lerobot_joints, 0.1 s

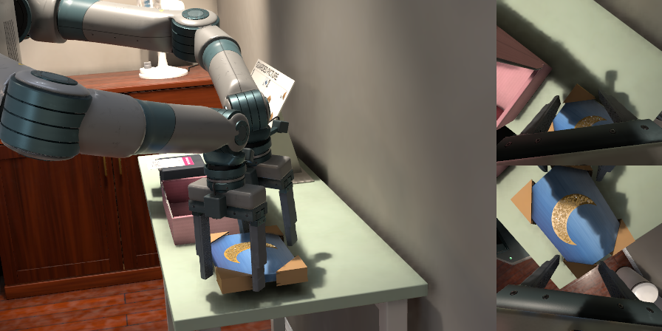R joints 77 46 -98 102 -103 76 -2, 581 -272 42, 0 0 -100, 87 -50 0, 96. L joints 83 -6 -108 67 82 -79 -44, 639 -89 46, 9 17 -98, 87 -50 0, 96. Torso joints 738. Base. Camera 695 -1416 580, -6 96 -28, 100 5 -5
{"right_j1.pos": 76.8, "right_j2.pos": 46.5, "right_j3.pos": -97.6, "right_j4.pos": 102.4, "right_j5.pos": -103.3, "right_j6.pos": 75.5, "right_j7.pos": -1.9, "right_grip.pos": 75, "left_j1.pos": 82.9, "left_j2.pos": -5.5, "left_j3.pos": -108.0, "left_j4.pos": 67.1, "left_j5.pos": 81.8, "left_j6.pos": -79.0, "left_j7.pos": -44.0, "left_grip.pos": 75, "t1.pos": 737.7, "forward.pos": 0.0, "left.pos": 0.0, "turn_left.pos": 0.0}

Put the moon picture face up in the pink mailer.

{"right_j1.pos": 78.5, "right_j2.pos": 47.1, "right_j3.pos": -96.9, "right_j4.pos": 103.9, "right_j5.pos": -101.9, "right_j6.pos": 77.3, "right_j7.pos": -1.6, "right_grip.pos": 75, "left_j1.pos": 84.5, "left_j2.pos": -5.0, "left_j3.pos": -107.0, "left_j4.pos": 68.8, "left_j5.pos": 82.7, "left_j6.pos": -80.4, "left_j7.pos": -43.6, "left_grip.pos": 75, "t1.pos": 737.9, "forward.pos": 0.1, "left.pos": 0.0, "turn_left.pos": 0.0}
